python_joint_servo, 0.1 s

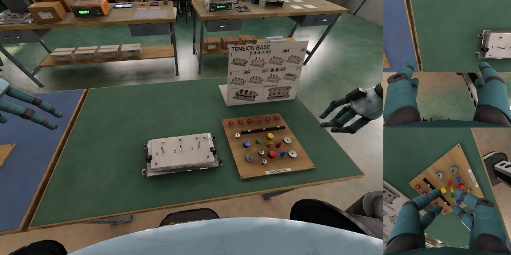R joints 70 111 -65 109 -73 85 33, 339 -498 213, 14 14 -98, -83 55 -3, 21, tips 19 -19 131, 19 19 131, -19 19 131, -19 -19 131. L joints 110 80 -82 113 -75 114 -54, 378 360 311, 0 0 -100, 0 -100 0, 112, tips 19 66 131, 19 -66 131, -19 -66 131, -19 66 131. Torso joints 692. Base. Camera 123 -10 574, 58 -8 -81, -13 -99 0
right.servo_j([1.222, 1.937, -1.140, 1.907, -1.277, 1.491, 0.578])
right.gripper.move(0.021)
right.move_thumb(0.019, -0.019, 0.131)
right.move_index(0.019, 0.019, 0.131)
right.move_middle(-0.019, 0.019, 0.131)
right.move_ring(-0.019, -0.019, 0.131)
left.servo_j([1.921, 1.397, -1.430, 1.968, -1.310, 1.990, -0.939])
left.gripper.move(0.112)
left.move_thumb(0.019, 0.066, 0.131)
left.move_index(0.019, -0.066, 0.131)
left.move_middle(-0.019, -0.066, 0.131)
left.move_ring(-0.019, 0.066, 0.131)
torso.move(0.692)
base.move(0.000, 0.000, 0.000)

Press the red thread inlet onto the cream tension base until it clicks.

right.servo_j([1.442, 1.850, -1.418, 1.898, -1.371, 1.483, 0.214])
right.move_thumb(0.019, -0.018, 0.131)
left.servo_j([1.913, 1.392, -1.414, 1.963, -1.309, 1.999, -0.938])
torso.move(0.689)
